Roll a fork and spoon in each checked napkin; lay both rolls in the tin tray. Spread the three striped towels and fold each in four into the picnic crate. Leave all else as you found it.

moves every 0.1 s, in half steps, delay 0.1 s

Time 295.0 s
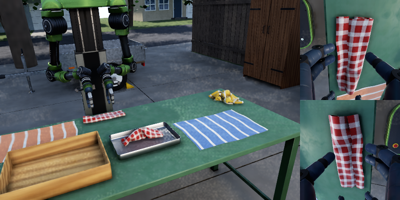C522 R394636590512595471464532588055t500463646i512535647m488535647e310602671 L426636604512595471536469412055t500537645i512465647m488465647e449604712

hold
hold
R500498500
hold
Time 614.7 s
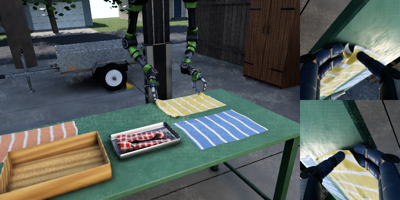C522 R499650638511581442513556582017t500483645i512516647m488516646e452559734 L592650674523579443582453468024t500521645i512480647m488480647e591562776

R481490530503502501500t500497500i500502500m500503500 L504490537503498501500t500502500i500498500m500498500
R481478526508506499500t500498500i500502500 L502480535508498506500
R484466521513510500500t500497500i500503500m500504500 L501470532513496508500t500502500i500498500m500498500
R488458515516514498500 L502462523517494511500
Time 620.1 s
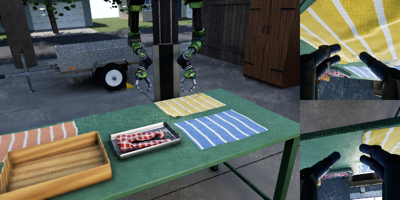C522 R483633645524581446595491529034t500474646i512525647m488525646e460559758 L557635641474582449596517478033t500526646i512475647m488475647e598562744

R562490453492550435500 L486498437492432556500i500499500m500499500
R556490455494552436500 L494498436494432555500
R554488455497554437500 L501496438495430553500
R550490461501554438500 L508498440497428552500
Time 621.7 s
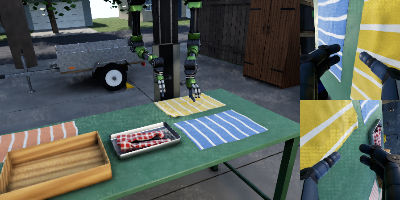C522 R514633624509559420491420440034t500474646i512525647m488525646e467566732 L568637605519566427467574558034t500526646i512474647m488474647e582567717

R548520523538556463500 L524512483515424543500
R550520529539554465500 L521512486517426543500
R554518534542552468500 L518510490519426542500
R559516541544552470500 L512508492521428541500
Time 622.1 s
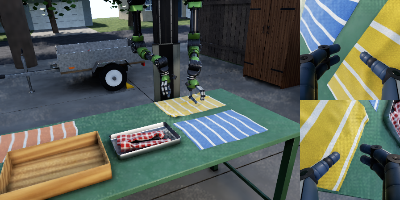C522 R521637628498573432455439435036t500473646i512526647m488526646e470567726 L572640602529578444428557541035t500527646i512474647m488474647e581567709

R562514548548550473500 L508506493523428543500
R565508553550550474500 L502502493524428544500
R567504559551548478500 L497496492526430544500
R569498563554546479500 L494492494529432545500
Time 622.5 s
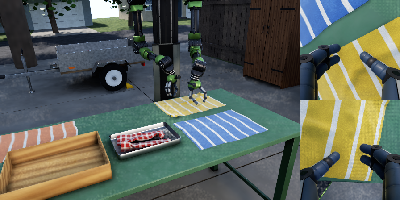C522 R531641635495589455428465440036t500473646i512526647m488526646e474567720 L574642601527590467406533511035t500527646i512474647m488474647e581565701

R570494566555542481500 L491488493529434545500
R564488560550536485500 L488484491527442539500
R555486553543530489500 L488484491522452533500
R537486540532520493500 L490484495517466524500
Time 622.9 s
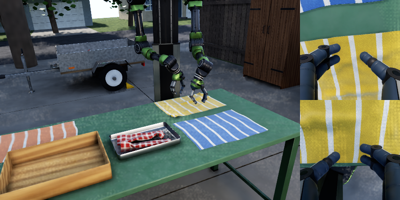C522 R543640646497599484412490454036t500473646i512526647m488526646e478567715 L572641600511599491403509478035t500527646i512474647m488474647e583564693

R525490527521514495500 L492488496510478518500
R512494517
hold
R501498504502500499500
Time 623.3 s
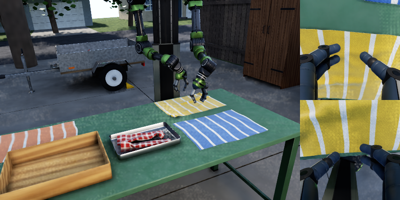C522 R548639652500600499408499462036t500473646i512526647m488526646e480566713 L571639599500600500407500463035t500527646i512474647m488474647e583563690

L501498502
hold
hold
hold
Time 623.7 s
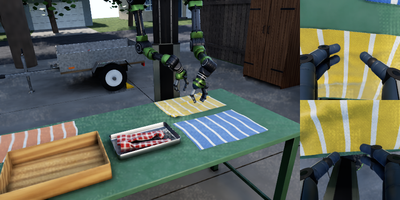C522 R549639652500600500407500462036t500473646i512526647m488526646e480566712 L571639599500600500407500463035t500527646i512474647m488474647e584563690

L499498503
R497498503 L497496503
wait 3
R499520503 L499520503
R499542503 L499542503
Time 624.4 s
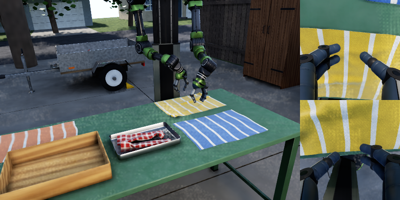C522 R548638652500600500408500462036t500473646i512526647m488526646e480566713 L571638599500600500407500463035t500527646i512474647m488474647e584563690

R499560503 L499558503
R500562500 L499560503
R498554501 L499552503
R499542503 L499544504
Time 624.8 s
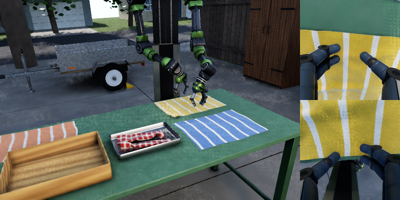C522 R548646652500600500408500462036t500473646i512526647m488526646e482566711 L570646599500600500407500463035t500527646i512474647m488474647e584562688

R499532503 L499532503501498497500
R501524502 L499524503
R499518503498500501500 L499516503502500495500
R499512503 L498510501
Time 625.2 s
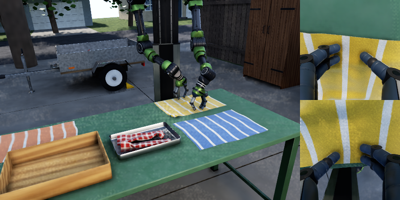C522 R548653652500600500408500462036t500473646i512526647m488526646e483565709 L570653600501600501408501462035t500527646i512474647m488474647e584561685

L499508503501500496500
hold
hold
Lt500502501
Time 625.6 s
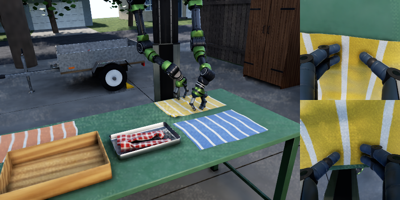C522 R549653652500600499408500462036t500473645i512526647m488526646e483565709 L570653599502600501408502462034t500526645i512474647m488474647e583560683

hold
Rm500499501
hold
Rt500503500i500498500m500498500 Lt500499500i500503499m500502499
Rt500508498i500493499m500494499 Lt500494499i500506499m500506499
Rt500513496i500489497m500490497 Lt500490498i500509498m500509498
Rt500513496i500490497m500490497 Lt500490497i500508498m500508498
Rt500510497i500492498m500492498 L501504504t500491498i500508498m500508498
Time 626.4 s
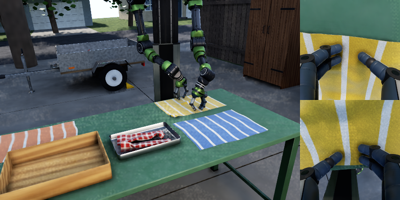C522 R548654652499600499407499462024t500480644i512521645m488521645e483565709 L570654599502600501408502462025t500521644i512479646m488479646e583560683

Rt500503500i500496500m500496500 Lt500496499i500505499m500504499
Rt500502501i500497501m500497501 Lt500498500m500503500
Rt500499502i500500502m500500502 Lt500500501i500501501m500501501
R499502503501500502500t500501501i500499501m500499501 Lt500499501i500502501m500502501
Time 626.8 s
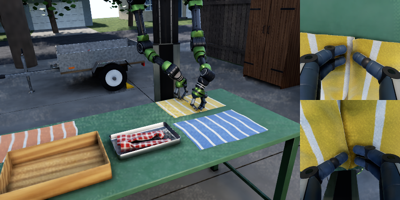C522 R549654652499600499408499462009t500488642i512513644m488514644e483565709 L571654599503600501408503462010t500513642i512486644m488486644e583560683

Rt500499501 L499500503501500497500
Rt500501500i500499500 Lt500494499i500506499m500505499
Rt500499501i500500501m500500501 Lt500495499
Rt500503500i500497500m500497500 Lt500493498i500506498m500506498
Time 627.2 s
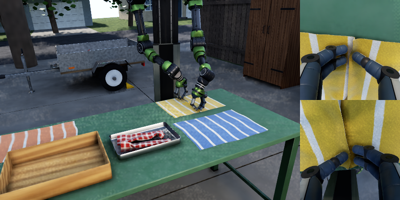C522 R549654652499600500407499462007t500488643i512512644m488513644e484565708 L570654599504600501408504462006t500512642i512488645m488488645e583560683

Rt500507498i500494499m500494499 Lt500496499i500504499m500504499
R498502505t500508497i500493498m500493498 Lt500495499i500504499m500505499
R498502505499500503500t500507497i500494498m500494498
Ri500495499m500494499 L499500503501500497500t500495498i500505499m500505499
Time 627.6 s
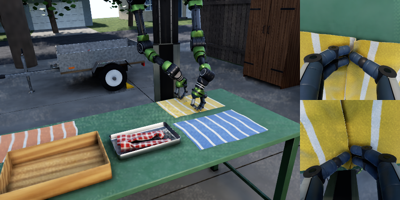C522 R549654652499600500407498462000t500493642i512508644m488510644e484565708 L570654599504600502408504462000t500507642i512492644m488491644e583560683

Lt500495498m500506499
Rt500505499 L499500503t500494498i500505499
Ri500496498m500495498 Li500505498m500506498
R499502503499500503500t500506498i500495498 Li500505498
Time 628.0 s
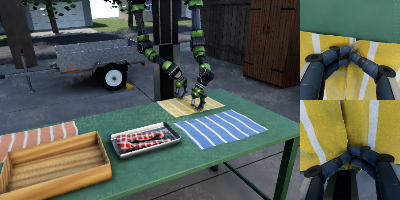C522 R548654652497600499407497462000t500494642i512507644m488508644e484565709 L570654599505600502408506462000t500507642i512493644m488493645e583560683

Rm500494498 L501500502501500497500t500493497i500506498m500506498
hold
hold
Lm500506498
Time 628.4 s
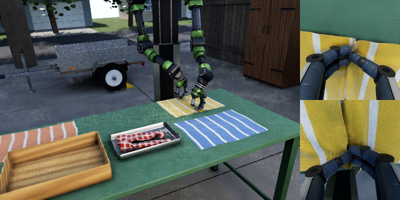C522 R548654652496600498408496462000t500494642i512506644m488508644e484565709 L570654599506600503408507462000t500506642i512494644m488493645e583560683

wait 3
R499500503 Li500506498
L499500503499500503500
R499496504501500497500t500506498 L499496503498500505500
R499492504502500495500 L501492502496500508500
R499486504502500495500m500494498 L500484500494502508500
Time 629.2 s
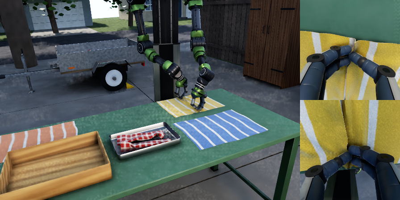C522 R549654652497600499408497462000t500495642i512506644m488508644e484565709 L570654599504600502408505462000t500506642i512494645m488494645e583560683

R497478503502500495500i500494498m500494498 L498476501496500508500m500506498
R494468502499500496500t500506497m500494498 L492466496496500506500t500493497
R489456498494500496500m500494498 L488456496496500501500
R480444492489500493500 L478444491493500498500
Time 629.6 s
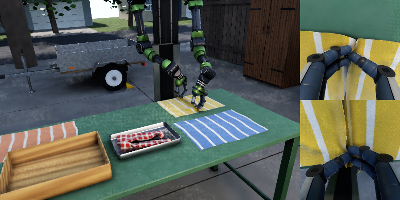C522 R548650652500600499407500462000t500495642i512505644m488507645e482566710 L570650599500600500408500462000t500506642i512494645m488495645e583561686

R470434487485500493500t500507497 L470432487490500497500
R462424484480500492500m500494498 L462422484490500495500t500492497
R455418482476500492500 L457418481488500496500
R453418481476500492500i500495498m500493497 L454416478487500494500i500506497
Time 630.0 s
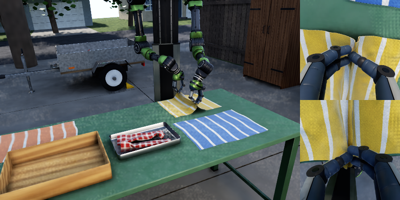C522 R544639650504599491407500462000t500496642i512504644m488506645e477567717 L565639596502600495407500462000t500506642i512494645m488494645e582563690

R453420481476500492500 L454418478488500496500i500507497m500507497
R455424480478500491500 L457422479488500496500
R457428481478500491500 L457426479488500496500
R457428479478500491500 L457428479488500496500
